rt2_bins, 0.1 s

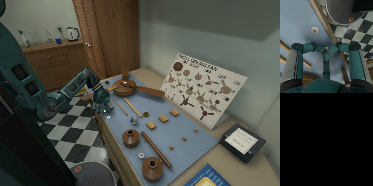R 251 224 15, 0 0 -100, -87 50 0, 12, tips 0 -14 136, 13 7 137, -12 7 136. Base. Camera 441 -378 566, 3 81 -58, 100 -6 -2

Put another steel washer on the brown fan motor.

0 128 128 133 128 128 128 255 128 128 128 128 128 128 128 128 128 128 128 128
